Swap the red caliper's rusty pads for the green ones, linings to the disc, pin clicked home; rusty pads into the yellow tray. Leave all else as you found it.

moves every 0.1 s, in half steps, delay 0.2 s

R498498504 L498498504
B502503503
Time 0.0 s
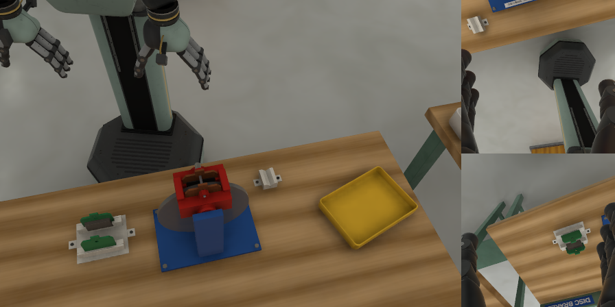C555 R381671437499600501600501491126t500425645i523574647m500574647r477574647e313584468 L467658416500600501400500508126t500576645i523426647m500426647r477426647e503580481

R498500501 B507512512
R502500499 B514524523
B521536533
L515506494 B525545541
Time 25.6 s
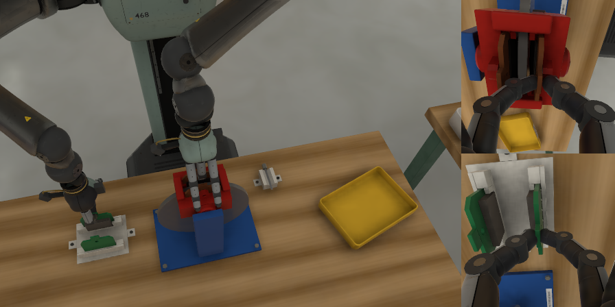C555 R407748376500600500477500597000t500491644i523595636m500507646r477595636e351636406 L481698379500600501477499597002t500514645i523404635m500494646r477404635e529605434

R504418505i500497502r500497502 L502418506m500537472
R507400507500500500500 L506406508t500474485i500505503r500504503e482444530
R519392509503500500500 L531414512494498499500i500505503r500505503e501438542
R526392508504500502500i500498501r500498501 L560432518489496495500i500505503r500504502e531450547
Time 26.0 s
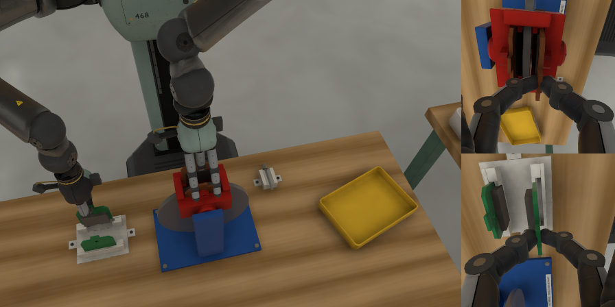C555 R407735376500600500477500597000t500492644i523590639m500507646r477590639e349631409 L481685379500600500477500597000t500510644i523411639m500495646r477411639e528601437

R531396509504500502500e524444502 L588464525486494495500i500504502r500501500e563474546
R534394510506500501500i500497502r500497502e532428507 L602488528484492495500r500502501e580488546
R534396510506498501500i500497502r500497502e538418512 L603500529484492495500i500503501r500504502e581498547
R535396507506500501500e546416516 L602504528483494493500e578504550
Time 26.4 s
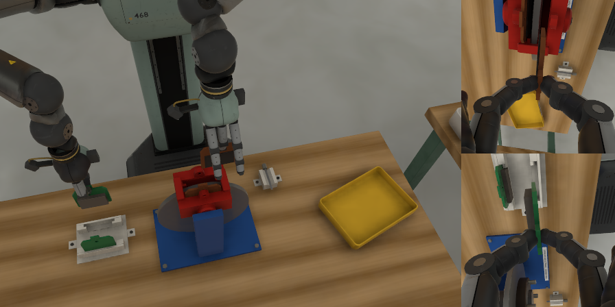C555 R413712377500600502477498597000t500492644i523588641m500507646r477588641e351619411 L495674383503600492474509596000t500510644i523416643m500495646r477415642e536590447

R541402505504500502500t500525485i500499500r500499500e556420516 L599510524484494492500i500503501e573510546
R549404499504500502500e564430513 L600518522484492492500i500504502r500502501e571516547
R563414494i500499500r500499500e576440509 L600526519485492493500
R576428489503500500500i500497502r500497502e589448507 L601532516485494493500e571540540
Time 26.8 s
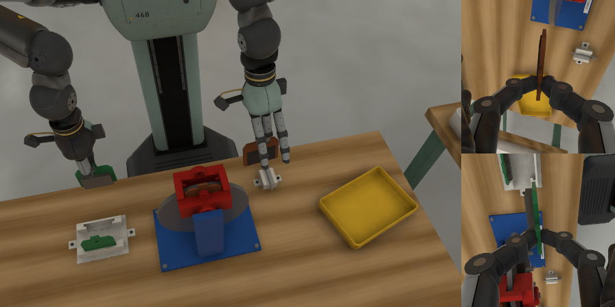C555 R421690378499600505477494597000t500492644i523585642m500507646r477585642e359601415 L518676388509597479470523593000t500510644i523420644m500495646r477419644e554590459

R589446483i500496502r500496502e599464497 L598538513485494493500e568546540
R598464481e603484489 L595544512485494493500e559544541
R601480489e604498487 L591544510486494495500e552542541
R602488498i500498501r500498501e601504489 L589546510486494495500e555558539
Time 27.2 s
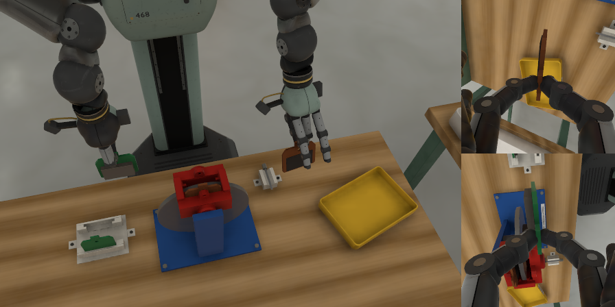C555 R439676375498600507477492597000t500492644i523582644m500507646r477582644e377590416 L540684390515594469467534588000t500510644i523422645m500495646r477420644e570598469

R602496508e596510492 L589546510485494493500e558578539
R601502516e592514498 L590548511487494492500e553578543
R592506522 L590548511488496494500e544576547
R582506522 L587548508486496495500e539578551
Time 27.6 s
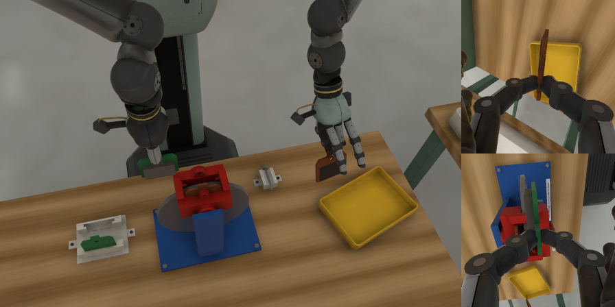C555 R463675375498600508477492597000t500492644i523580645m500507646r477580645e399590414 L561695392520590461465544583000t500510644i523423645m500495646r477420644e583611479

R563504519 L587548508485494493500e532574551
R541502512 L587546508485494493500
R517500507 L587546508486494495500
L586546507486494495500
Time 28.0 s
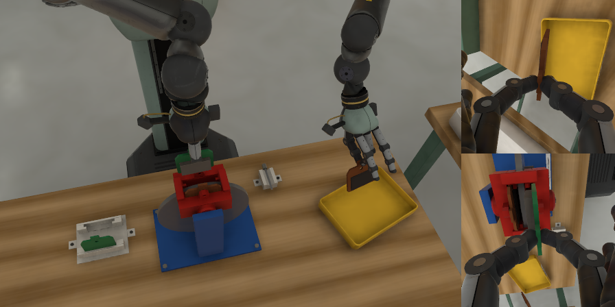C555 R480677379498600508477492597000t500492644i523579645m500507646r477579645e415593415 L581707393525585453463553577000t500510644i523423645m500495646r477420644e592628491

L587548508487494492500
L589550510485496493500
L586552509486496495500
L577558508486496495500
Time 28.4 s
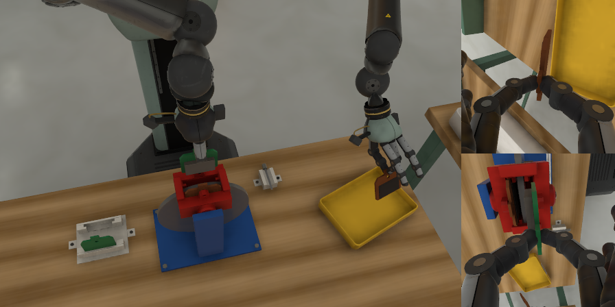C555 R482677379499600507477492597000t500492644i523579645m500507646r477579645e417593416 L601719394530579447463561570000t500510644i523423645m500494646r477420644e595638502

L555568505489496495500t500475486m500538471r500501500e500528500
L528572502493498497500
L507564500
L496544498m500538470r500502501
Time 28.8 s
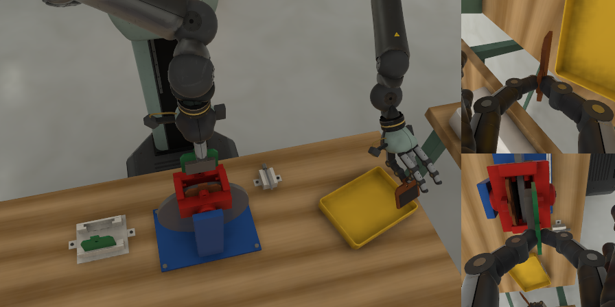C555 R482677379499600507477493597000t500492644i523579645m500507646r477579645e417593416 L617734396534574443462567564000t500510644i523423645m500494646r477420645e595644506

L493522500
hold
hold
hold
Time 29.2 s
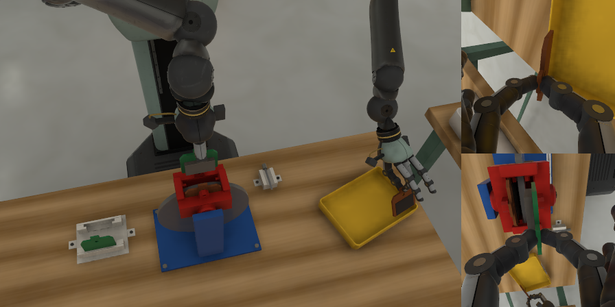C555 R482678379499600507477492597000t500492644i523579645m500507646r477579645e417593416 L618743395534574442462568563000t500510644i523423645m500494646r477422645e595647503

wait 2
L496496501
R492498503 L493494500
L493494500
hold
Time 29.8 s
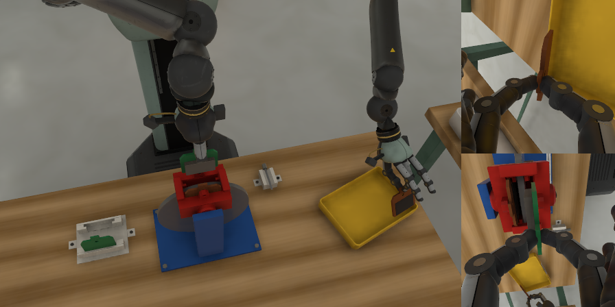C555 R482677379499600507477492597000t500492644i523579645m500507646r477579645e417593416 L617743395534574442462568563000t500510644i523423645m500494646r477423645e595647503

hold
hold
R497500502 L497498502
R497504502498500501500 L496502501
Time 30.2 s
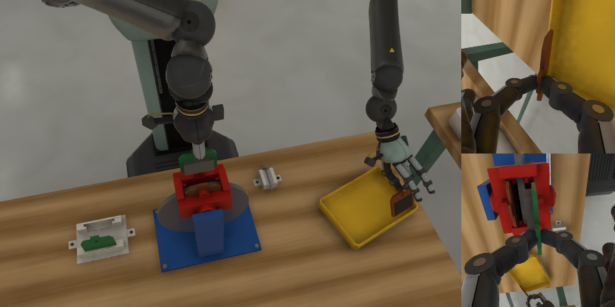C555 R481678379499600507477493597000t500492644i523579645m500507646r477579645e416593415 L617742395534574442462568563000t500510644i523423645m500494646r477423645e595647502

R498506501 L493506500499500498500
R498508501 L494506502
R498508501 L494506502
R497508502498500501500 L493504500
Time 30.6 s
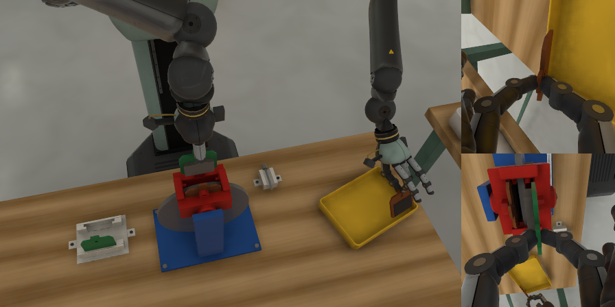C555 R481679379498600507477493597000t500492644i523579645m500507646r477579645e417594415 L616744395535573442463568563000t500510644i523423645m500494646r477423645e595647502

R497508502 L491506501
R497508502 L492506503
R497508502 L494506502
R497508502 L494504502
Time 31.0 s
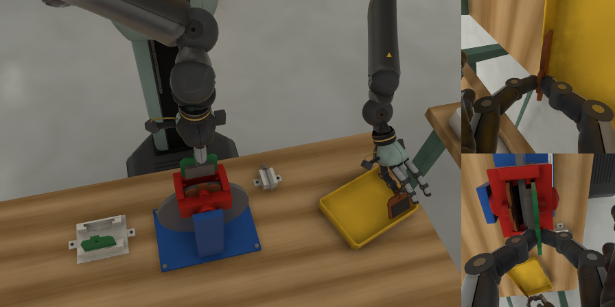C555 R481681379497600506477493597000t500492644i523579645m500507646r477579645e418595415 L615746395535573441463568563000t500510644i523423645m500494646r477423645e595648501

R497508502 L494506502
R497508502 L494506502
R497508502 L494506502499502498500t500476487m500539469
R495506504 L494506502
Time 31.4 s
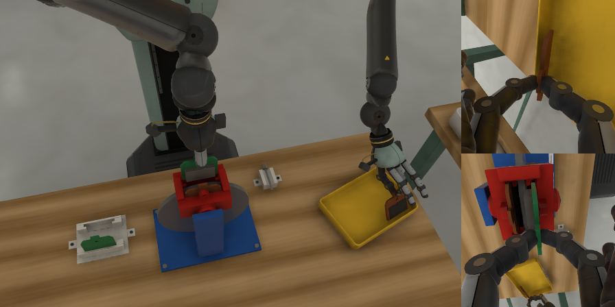C555 R482684379497600506477493597000t500492644i523579645m500507646r477579645e417597414 L615748395535573442463568563000t500510644i523423645m500494646r477423645e595649499

R495506504 L494506502
R497508502 L492504503
R497508502 L494504505e499510498
R498508504 L494504505e500512503
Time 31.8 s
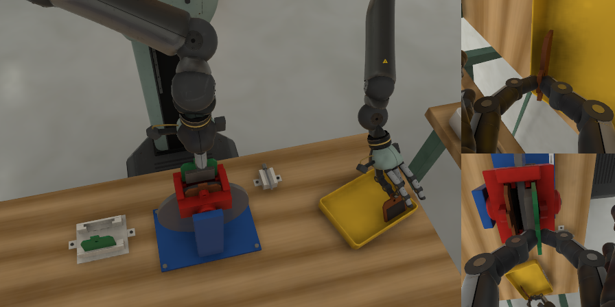C555 R481686379497600506477493597000t500492644i523579645m500507646r477579645e417598413 L614751395534573441464568563000t500510644i523423645m500494646r477423645e595650499

R498508504m500461472 L494504509e500510503
R497508502 L493504510
R495508504 L493504510
R495508504 L493504507
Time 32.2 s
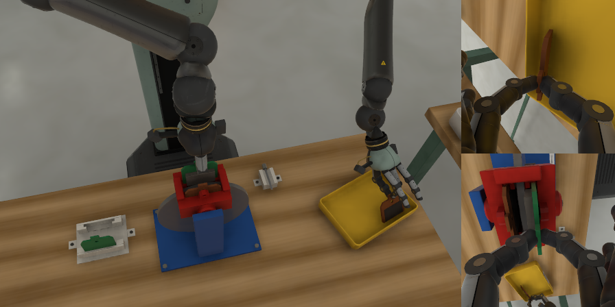C555 R482689379497600506477493597000t500492644i523579645m500507646r477579645e417599412 L613752395534573441464568563000t500510644i523423645m500494646r477423645e595652499

R497508502 L493504507
R498506501 L493506510
R497506502 L494506509
R497508502 L494504509
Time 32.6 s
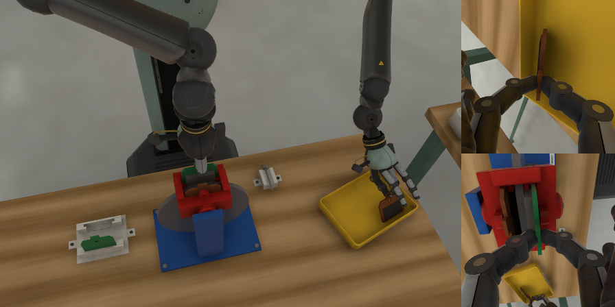C555 R481691379497600506477493597000t500492644i523579645m500507646r477579645e417600411 L612754397535573441464569563000t500510644i523423645m500495646r477423645e595652500

R497508502 L494504509
R496508501 L496506508
R496508501 L496506508
R498508501 L494508509
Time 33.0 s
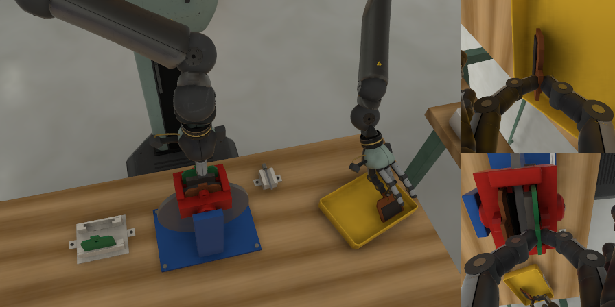C555 R481694379497600506477493597000t500492644i523579645m500507646r477579645e417602410 L611755399535573441464569563000t500511644i523423645m500495645r477423645e595653501

R498508501 L493508507
R497508502 L495506506
R497508502 L496502505t500473485m500537471
R497508502
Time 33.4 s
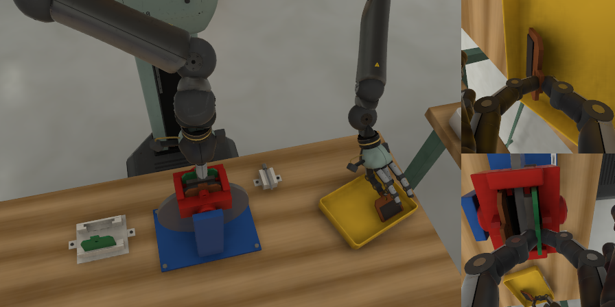C555 R481696379497600506477493597000t500492644i523579645m500507646r477579645e417603409 L610757400535573441464569563000t500512645i523423645m500496645r477423645e595653501

R497504502
hold
hold
R497500502t500518491m500471482 L498500501t500480490m500528482
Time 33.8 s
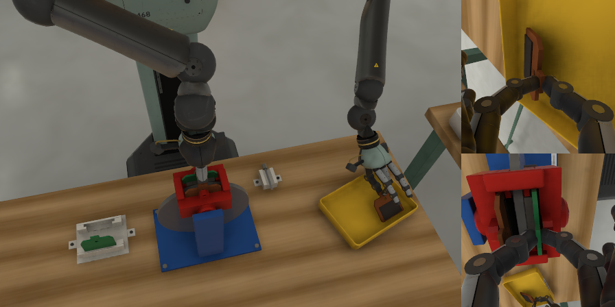C555 R481699379498600506477493597000t500492644i523579645m500507646r477579645e416604408 L610758401535573441464569563000t500512645i523423645m500496645r477423645e595653501

Rt500505498m500491496 Lt500494498m500509496
Rt500499500m500500501 Lt500501500m500500501
Rm500501500 Lm500499500
Rt500499500 Lt500500499
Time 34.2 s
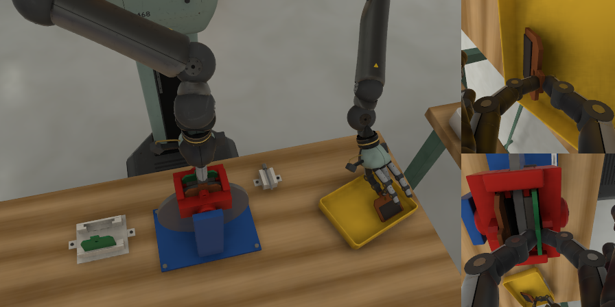C555 R481699379498600506477493597000t500491644i523579645m500508646r477579645e416604408 L610758401535573441464569563000t500513646i523423645m500495645r477423645e595654501

Rm500500499 Lm500499499
Rt500497499m500503499 Lt500502499m500497500
Rt500492500i500509495m500507500r500509495 Lt500505499i500491495m500490500r500491495
Rt500491500i500514492m500509500r500514492 Lt500506499i500486492m500490501r500486492
Rt500494501i500517489m500507501r500517489 Lt500505499i500484491r500486492
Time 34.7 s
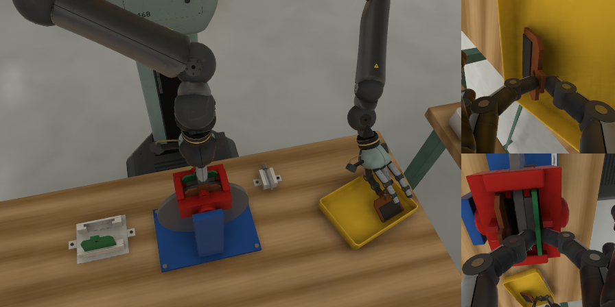C555 R481699379497600506477493597004t500489644i523579645m500510646r477579645e416604408 L610759401534573441464568563005t500516646i523423645m500493645r477423645e595654501

R497492502m500505501 L496492505i500484490r500487491
R497470502i500510492m500501501r500510492 L491480514i500488491m500499501r500489492
R491450501m500499500 L486464522r500491493
R465450496499500498500i500505496r500505496 L486442522t500498500
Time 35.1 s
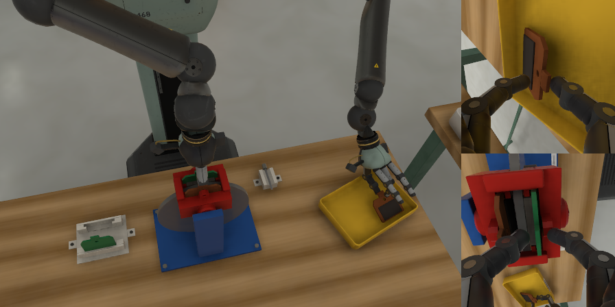C555 R481698379497600506477493597019t500481645i523595635m500518646r477595635e416604408 L610758401534573441464568563021t500522645i523405636m500484646r477408637e595653501

R432458485497500500500 L487422517t500497500i500496496r500496497
R409480477496500498500m500499500 L485406511
R401498473e420488496 L479400505503500500500
R400504474497500500500e426492500 L460408497508502504500i500496496
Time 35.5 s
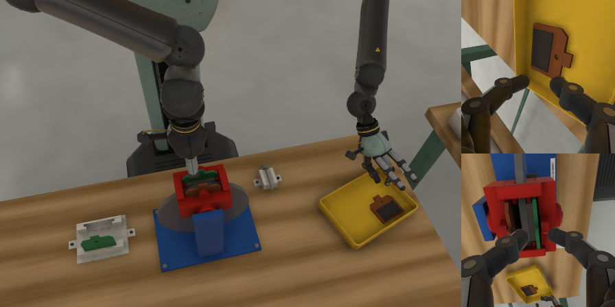C555 R474689377498600505477495597019t500481645i523603629m500518646r477603629e409598410 L607747405534573441464569563020t500521645i523400632m500483647r477399630e595650511

R401506473497500500500e427498501 L443418487512504506500i500496496
R401512473497500500500 L428430478515506507500
R401518473496500498500 L416440472517508507500e502470422
R402530474 L409446470520508508500e498466402
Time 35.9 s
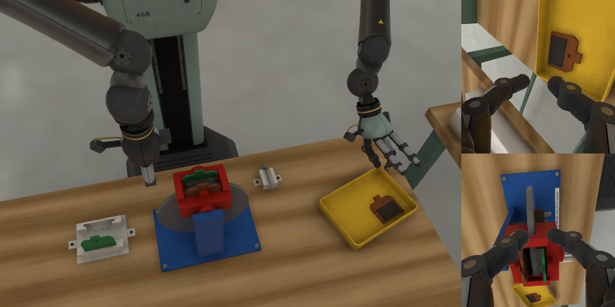C555 R453689371499600503477497597018t500481645i523603629m500517646r477603629e391596410 L599727404532576443463565567018t500519644i523401632m500483647r477397629e595646515

R406542476497500500500 L409446470520506508500e490466398
R417556481e443540489 L407452471520506508500e482462397
R427568484497500500500e447556484 L408452468520508508500e475456394
R441580486e457566482 L408454468520508508500e466452399
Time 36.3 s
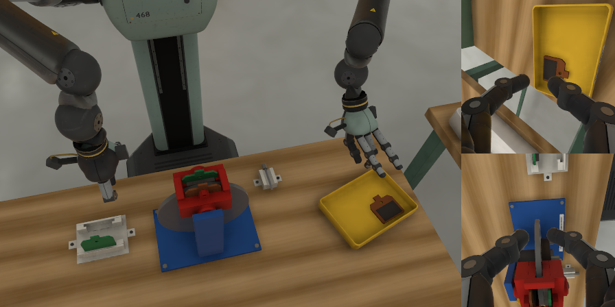C555 R432696364500600501477500597018t500481645i523603629m500517646r477603629e374599410 L581715398525585452464553577018t500519644i523401632m500483647r477397629e595640499

R449588488e467570482 L406452469521506509500e458436402
R456590490e473572480 L407450471520506508500e445420411
R460592492e478572484 L410450471520508508500e437412420
R469592495e487566485 L408452472519508509500e427412427
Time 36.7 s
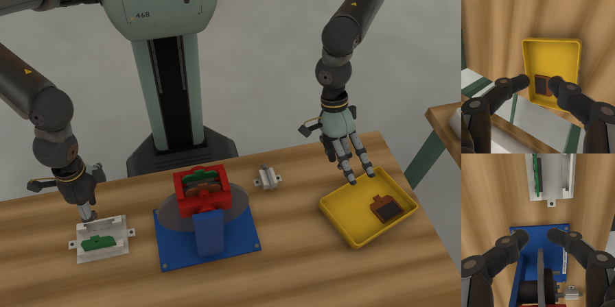C555 R418713361500600500477500597018t500481645i523603629m500517646r477603629e364613407 L561705392517592465466539586018t500519644i523401632m500483647r477397629e588629478

R478584496e492566486 L407454471517508507500e419420433
R489564498e499552488 L408458472517508507500e420444434
R496546501 L408464472517506507500e418456438
R501522502 L404470473515506507500e412460440
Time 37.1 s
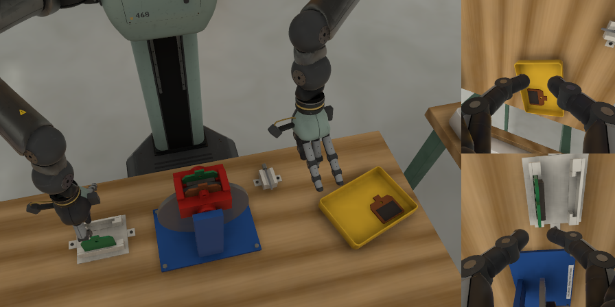C555 R411733359500600500477500597018t500481645i523603629m500517646r477603629e360628404 L541695385510597477469525592018t500519644i523401632m500483647r477397629e573610462

L404476473513506508500e415476443
L401482476512506506500
L401490476511504505500
R500498503 L399500477509504506500
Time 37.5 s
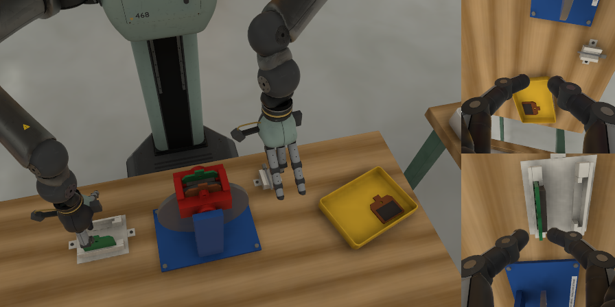C555 R411740359500600500477500597018t500481645i523603629m500517646r477603629e360632403 L520688379505599489473512595018t500519644i523401632m500483647r477397629e555601449

L403506479508504504500
L410506481507504503500e413510459
L419504484504502502500e419510467
L440504489502500503500e438510479
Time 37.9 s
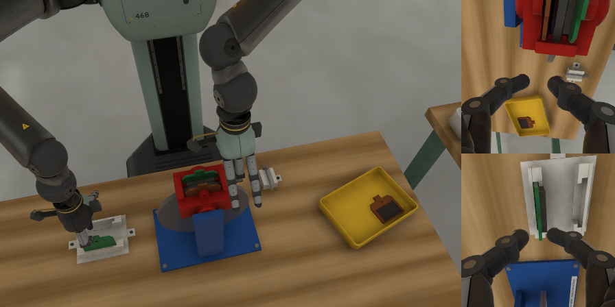C555 R410740359500600500477500597018t500481645i523603629m500517646r477603629e360632403 L498688373501600497475504597018t500519644i523401632m500483647r477397629e537603438

L461504494502502503500e453506487
L483500497e474500494
Le489502495
hold
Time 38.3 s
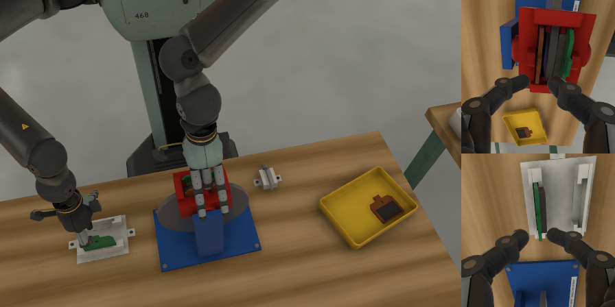C555 R410740359500600500477500597018t500481645i523603629m500517646r477603629e360632403 L483689370500600500477500597018t500519644i523401632m500483647r477397629e523604434

L502498503
hold
hold
R504498502 L504498505
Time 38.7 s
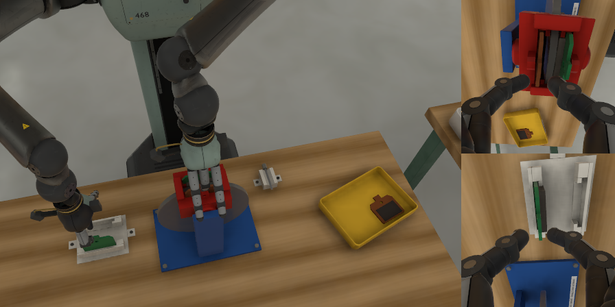C555 R410740359500600500477500597018t500481645i523603629m500517646r477603629e360632403 L483689369500600500477500597018t500519644i523401632m500483647r477397629e522603434

R507496503 L506500505
L506500505
hold
hold
R498516504 L500516503
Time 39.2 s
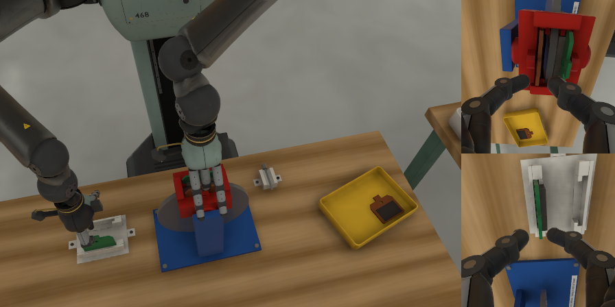C555 R411740359500600500477500597018t500481645i523603629m500517646r477603629e360632403 L484689370500600500477500597018t500519644i523401632m500483647r477397629e523603434

R497534507 L498534501
R499538506501502502500 L500536500
R502532503 L501530502
R502518503 L502516503
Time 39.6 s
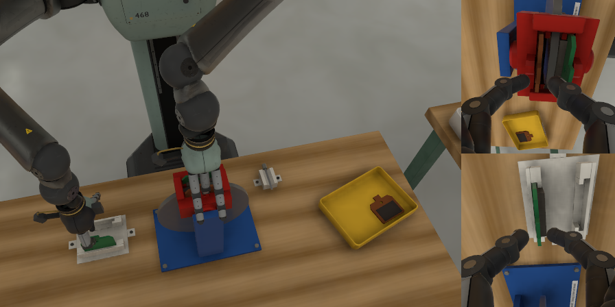C555 R410745359500600500477500597018t500481645i523603629m500517646r477603629e360634402 L483694370500600500477500597018t500519644i523401632m500483647r477397629e523606433

hold
hold
L501498504
Rt500502500m500499500 Lt500499500i500497497m500502500
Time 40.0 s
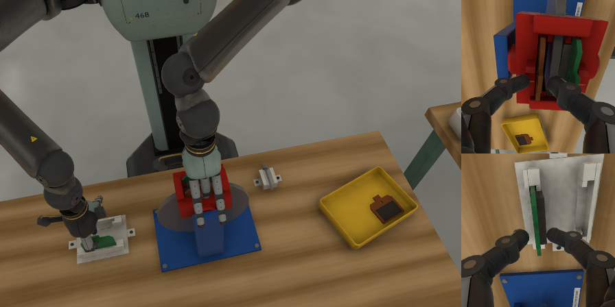C555 R411748360500600500478500597018t500481645i523603629m500517646r477603629e362637402 L483697369500600500477500597018t500519644i523401632m500483647r477397629e524608432

Rt500505500m500496500 Lt500496500m500505500
Lm500505500
Rt500505500m500495500 Lt500496501m500505500
Rt500505500m500495500 Lt500496501m500505500
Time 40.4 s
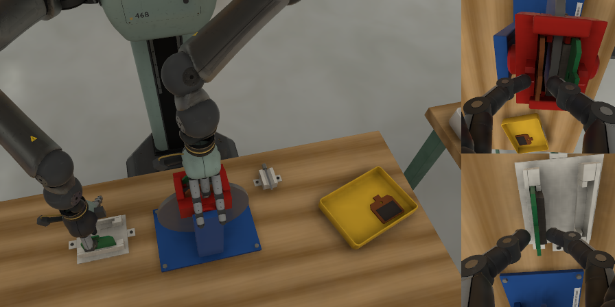C555 R411748359500600500478500597014t500483645i523603629m500515646r477603629e362637402 L483697369500600500477500597014t500518644i523401632m500486647r477397629e524608432

Rt500505500m500495500 Lt500496500m500505500
Rt500505500m500495500 Lt500495500m500505500
Rt500505500m500495500 Lt500494500m500505500
Rt500504498m500493497 Lt500499500m500502499
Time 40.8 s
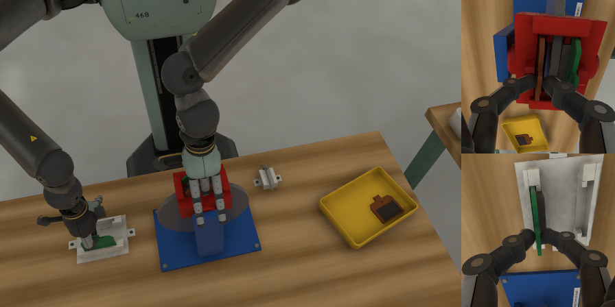C555 R411748359500600500478500597004t500489645i523603629m500510647r477603629e362637402 L483697370500600500477500597004t500513645i523401633m500492647r477397629e524608432

Rt500514492i500497502m500477487r500497502 Lt500490495i500498498m500518491r500502502
Rt500524485i500494505m500464475r500494505 Lt500480488i500501501m500532479r500505504
Rt500526484i500494505m500462472r500494505 Lt500473483i500504503m500539470r500506505
R501492502t500526484i500494505m500462472r500494505 L501494504i500505504r500506505
R501472502t500525485i500494505r500494505 L501472504t500474484i500506504m500539471r500506505
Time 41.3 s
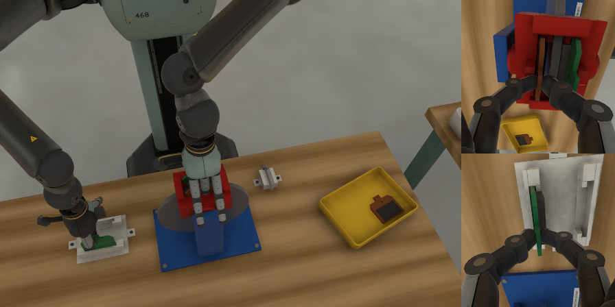C555 R411748360500600500478500597000t500491644i523599632m500507646r477599632e362637402 L483697369500600500477500597000t500511645i523403634m500494646r477399631e524608432

R502446503i500493505r500493505 L502448506i500506504r500506505
R505420506i500493505r500493505 L502422506r500507505
R510402507503498500500 L505406506499500498500i500506503e469446525
R517398507506498501500 L529414513495498496500e491438536
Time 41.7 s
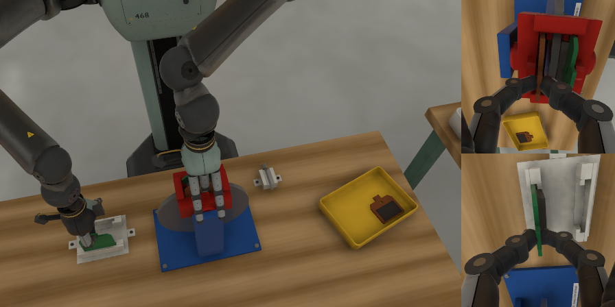C555 R411743359500600500478500597000t500492644i523593637m500507646r477593637e360634402 L483692369500600500477500597000t500510644i523409639m500494646r477406637e523605433

R526396508507500503500 L558432519489496495500i500506503r500502501e532450541
R531398509507500503500e536446501 L586464524486494495500i500506503r500502501e568472540
R535394507508500501500e545430504 L603486526484492495500t500475485i500506503r500503502e588484543
R534398510510500503500e554424510 L607502529483492493500i500505502r500504502e591494543
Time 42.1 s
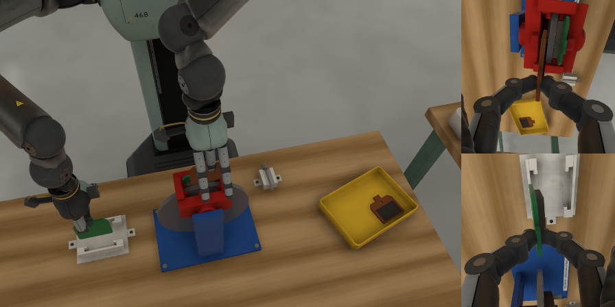C555 R413722360499600503477497597000t500492644i523588641m500507646r477588641e361623404 L489675371502600496476505597000t500510644i523415642m500494646r477411640e525593441

R535398511510500503500e561424513 L604506528483492493500e584500545
R540402508508500501500e569428517 L599514524483494493500
R549406506508500501500e578438515 L595524522483494493500r500502501e580524539
R562418507e588446515 L596534520484492492500r500503501
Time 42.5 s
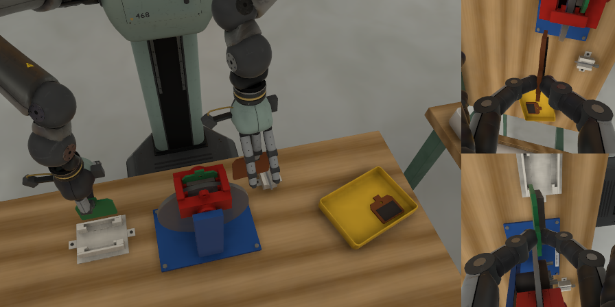C555 R421700362498600509477490597000t500492644i523588641m500507646r477588641e371607407 L512674376507598483471518594000t500510644i523422645m500494646r477416643e546591452

R577428504504500502500e597460514 L597542514481492491500
R588448503e604476511 L593550512483492493500r500503501
R597466504e604486511 L587554511483492493500r500503501e566554529
R597480508e597500508 L583558509483494493500e568574525
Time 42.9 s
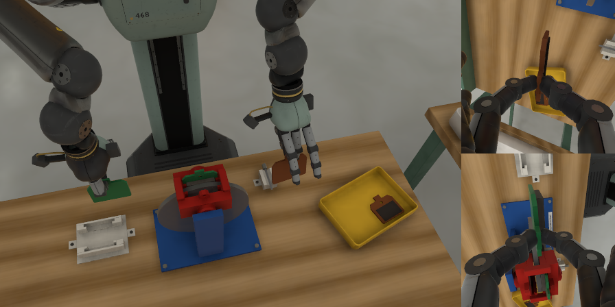C555 R435682362497599514478486596000t500492644i523588641m500507646r477588641e388595411 L533682380514595471467532589000t500510644i523422645m500494646r477419644e563596461

R598488513e595512505 L582560507484494492500e563576529
R597498518e591522506 L580560509484494492500e555576532
R597504521e590526509 L579562507483494493500e553582538
R590506521e585528512 L580564509483492493500e548580542
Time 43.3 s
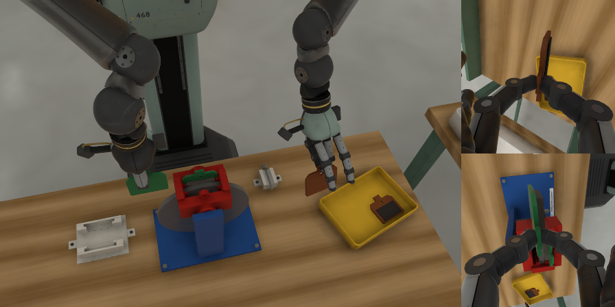C555 R457677364496599514478485596000t500492644i523588641m500507646r477588641e409593413 L553696381520590461465544582000t500509644i523422645m500494646r477422645e577610468

R580506521e576524516 L580562509483492493500e536566543
R560506518e558516519 L579560507483494493500e531562547
R539504513e545514514 L579562507484494492500e528566549
R517498507e526512506 L575564508484494492500e521558542
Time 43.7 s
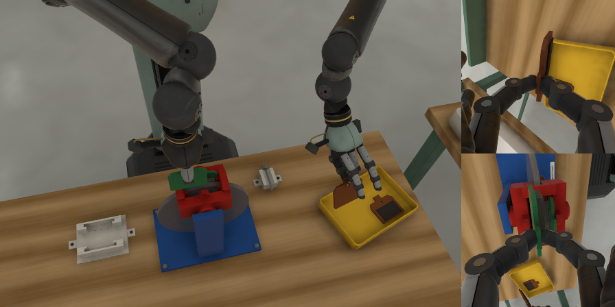C555 R478679368496599514478485596000t500492644i523588641m500507646r477588641e426598416 L571710382527583451463556574000t500509644i523422645m500494646r477422645e588627478

Re511508502 L566568506485494493500e513544532
L547574503486496495500m500540470e506540515
L527580503e503544500
R495498504 L508566501e499538491
